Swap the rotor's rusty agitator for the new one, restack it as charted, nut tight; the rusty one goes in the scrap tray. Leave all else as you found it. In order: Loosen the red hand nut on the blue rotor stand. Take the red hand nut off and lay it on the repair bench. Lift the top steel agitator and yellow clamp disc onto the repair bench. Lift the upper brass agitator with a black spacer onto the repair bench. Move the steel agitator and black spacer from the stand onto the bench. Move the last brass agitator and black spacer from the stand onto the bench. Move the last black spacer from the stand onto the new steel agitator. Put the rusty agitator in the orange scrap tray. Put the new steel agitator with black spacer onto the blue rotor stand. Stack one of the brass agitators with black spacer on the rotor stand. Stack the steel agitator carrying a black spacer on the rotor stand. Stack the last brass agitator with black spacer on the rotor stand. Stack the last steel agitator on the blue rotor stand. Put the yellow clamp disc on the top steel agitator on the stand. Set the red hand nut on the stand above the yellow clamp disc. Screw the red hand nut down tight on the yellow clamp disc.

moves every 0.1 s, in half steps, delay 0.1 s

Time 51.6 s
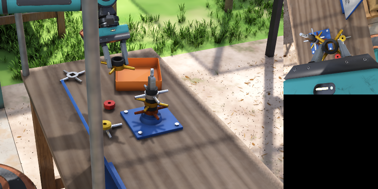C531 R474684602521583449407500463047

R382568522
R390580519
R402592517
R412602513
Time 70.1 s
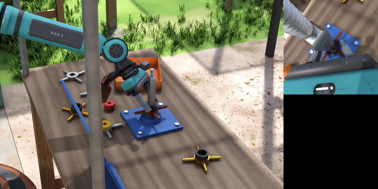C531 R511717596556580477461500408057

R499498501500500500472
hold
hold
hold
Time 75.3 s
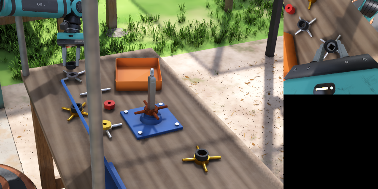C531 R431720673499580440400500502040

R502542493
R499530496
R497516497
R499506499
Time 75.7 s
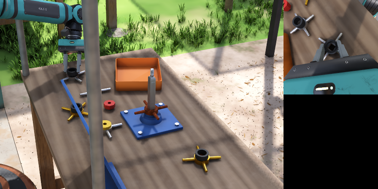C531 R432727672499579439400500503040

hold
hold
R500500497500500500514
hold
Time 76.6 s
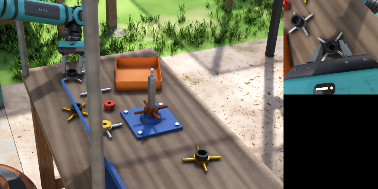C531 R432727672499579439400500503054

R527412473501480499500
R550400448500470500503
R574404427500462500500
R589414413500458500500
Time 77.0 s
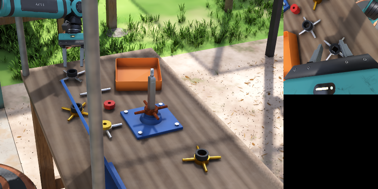C531 R437714668505580440400501492057

R597428405500456500500
R603436400499456499500
R606442397499456499500
R608446396499456499500
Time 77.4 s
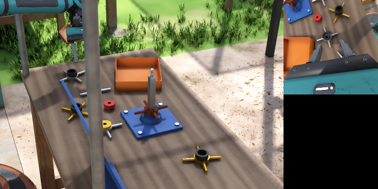C531 R452703653519580444405500469057

R608450396499456499500
R608452396499456499503
R608454396499456499500
R606454397497456497500
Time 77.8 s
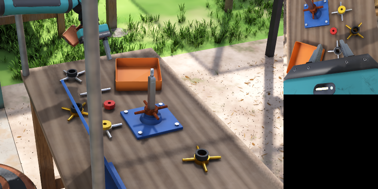C531 R471694634533581451417500444060

R606454397497456497500
R606454397499456499500
R609456397499456499500
R609460397499456499503
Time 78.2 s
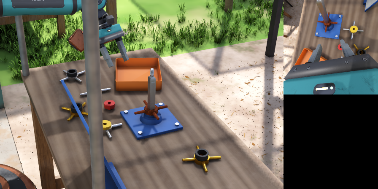C531 R486688620543580459431500428060

R609466397500456497500
R605476398500458497500
R593498409500462497500
R577526427500466497500
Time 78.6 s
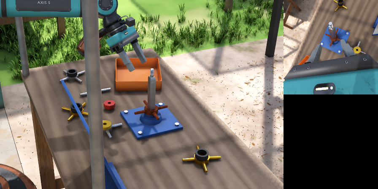C531 R503684604551580470450500413063

R549566453
R525602477499488499500
R509630492
R501642499
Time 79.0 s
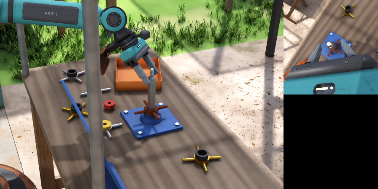C531 R511694596555580477461500408063

R497636500
R496620501
R496586501
R497552500
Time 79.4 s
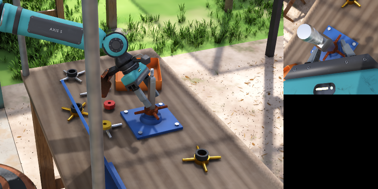C531 R511716596556580476461500408063

hold
hold
hold
R499498501500500500472
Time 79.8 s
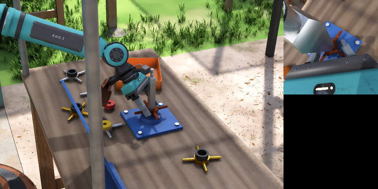C531 R511721596556580476461500408063

hold
hold
hold
hold
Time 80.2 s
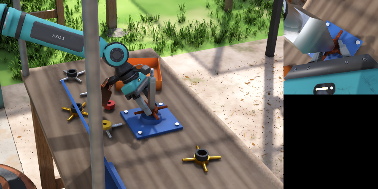C531 R512721596556580477461500408047

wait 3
R496496501
hold
hold
R496468501
R496436501
R496396501
R496370501
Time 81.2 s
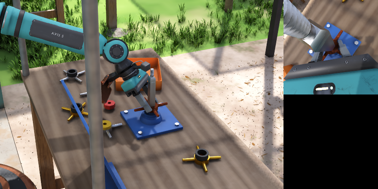C531 R511713596555580477461500408047

R496354501
R496348501
R497346500
R496348504
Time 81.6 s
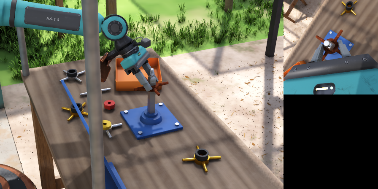C531 R511687596555580477461500408048

R494370520501506501500
R488402543504512507500
R487446577505518512500
R483480605508522514500
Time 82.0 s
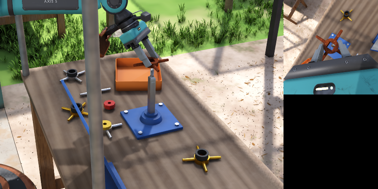C531 R510673602551582475456500410047

R481510624509524516500
R479528631511526517500
R477542632511526517500
R477550632512526516500
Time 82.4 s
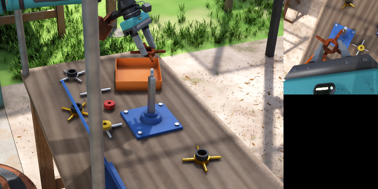C531 R507677624538588473443500418047

R476554631512526516500
R476556631515526516500
R478560629515526516500
R478564626515526516500
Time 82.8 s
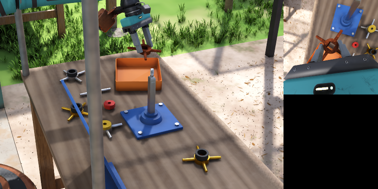C531 R504685642528593475432500426047

R479570622515526516500
R479576619516526515500
R481586612518524513500
R483592600516524512500
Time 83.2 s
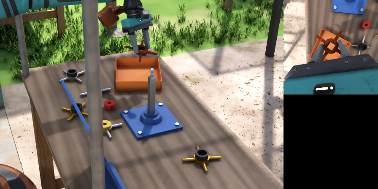C531 R502697661517596479423500437047

R487588574515522511500
R491578549512518508500
R493554525
hold
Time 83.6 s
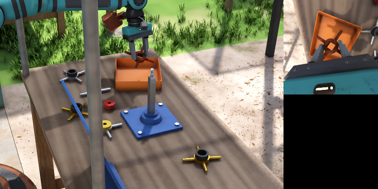C531 R500710671511598484416500445047

hold
R497502500501502501500
hold
R499498499
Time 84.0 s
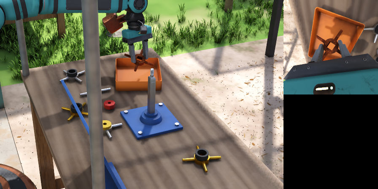C531 R500712672510598485416500446047

hold
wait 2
R496518498
R492542500
R490564498500498500500
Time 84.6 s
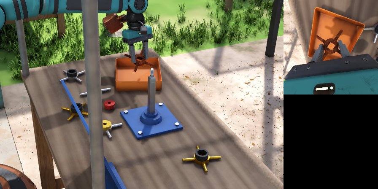C531 R500714672510598485416500446047

R493572498
R496564498
R497552500
R497540500
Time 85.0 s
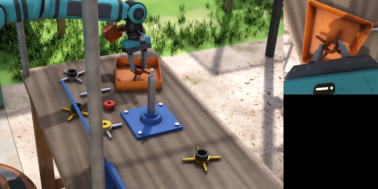C531 R499726672510598485416500446047

R497532500
R499524499
R499518499500500500510
hold
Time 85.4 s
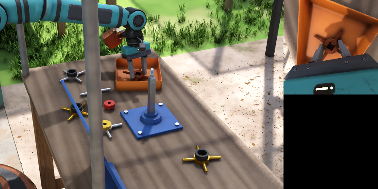C531 R499730672510598485416500446048

R499502499
hold
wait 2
R499470499
R496440498500502500500
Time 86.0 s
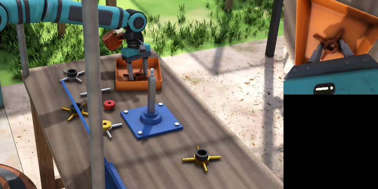C531 R499731672510598485416500446058

R485416498499506499500
R469412499493512495500
R434426499488520492500
R397444500481528491500
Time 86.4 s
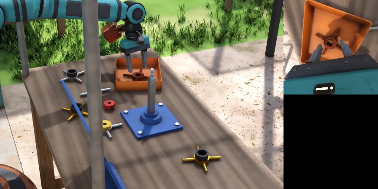C531 R497719672510598483414500449058

R367462500476532489500
R354474498475536488500
R350486499474536489500
R349492498473536492500
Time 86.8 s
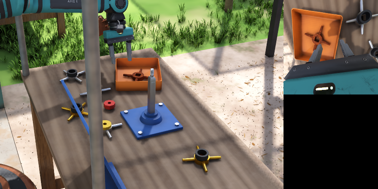C531 R476713672512594469406500465058

R347496499473536495500
R346502498473536495500
R346510498472536496500
R351522498473536497500
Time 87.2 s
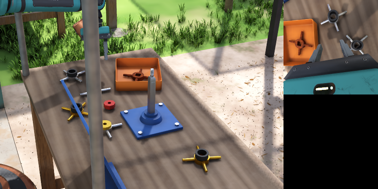C531 R452713673508588453401501484058

R378534500477532499500
R409544499482526501500
R446536498487518501500
R473522497493510501510
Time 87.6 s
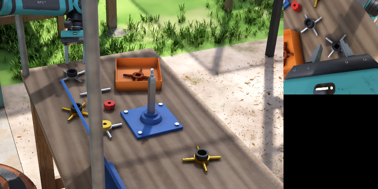C531 R434718673500581442400501501058

hold
hold
hold
hold
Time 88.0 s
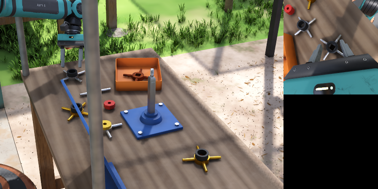C531 R432720673498580440400501504058

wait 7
R500498497
hold
hold
R500516497
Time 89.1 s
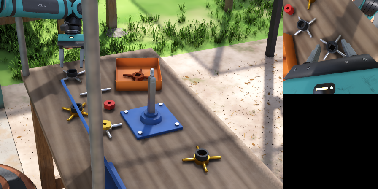C531 R432720673498580440400500504068

R500532497501500501497
R500550497
R499556499
R499546499500500500500
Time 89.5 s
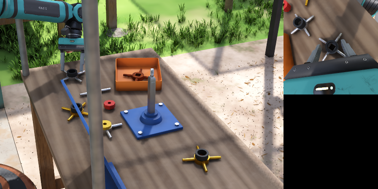C531 R432728673497580440400500504065

R499530499
hold
hold
R499500499
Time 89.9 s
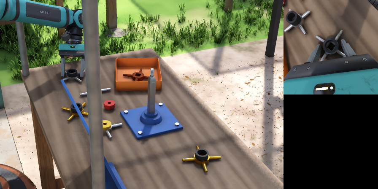C531 R432731673498580440400500504065

R499498499500500500470
hold
hold
hold
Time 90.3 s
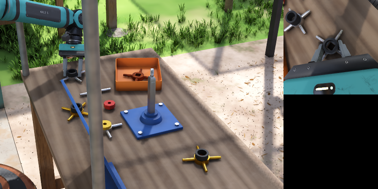C531 R432731673498580440400500504047

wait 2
R500486497
R502470496500498500500
R515438484500488500500
R531410469500478500500
R553394448500468500500
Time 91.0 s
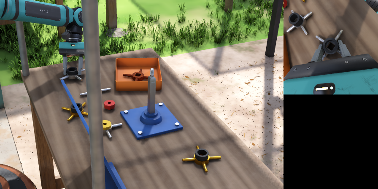C531 R434724671500580440400500499047

R572394431500462500500
R584402417499460499500
R593412409499458499500
R597420405499458499500
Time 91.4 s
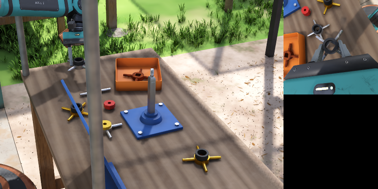C531 R444710661511580441402499480047

R600424402499458499500
R602428401499458499500
R601430400499458499500
R602432401499458499500
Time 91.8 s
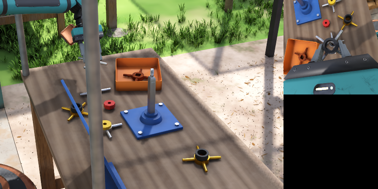C531 R460699646524580446409499458047

R602432401500458497500
R602432401500458497500
R602434401499458499500
R602434401499458499500
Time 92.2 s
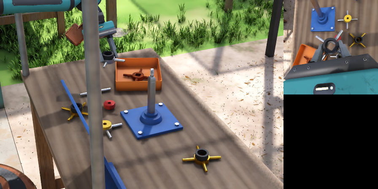C531 R476689630536581453421500438047

R602434401499458499500
R602436401499458496500
R602438401499458496500
R603446400499458496500
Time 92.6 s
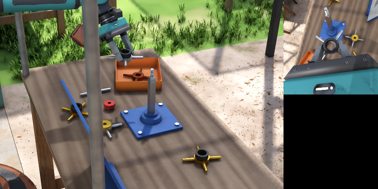C531 R493679614546581463438500422047

R600458402499460499500
R587480417499466499500
R566502436499472499500
R540510461500482497500
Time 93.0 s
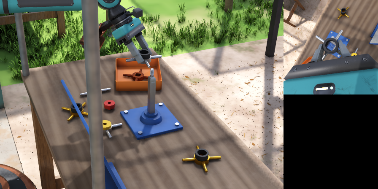C531 R509674598554580475457500409047

R519508480
hold
hold
hold
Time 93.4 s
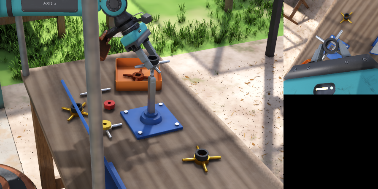C531 R512676596555580477461500408047

hold
hold
hold
R496496504
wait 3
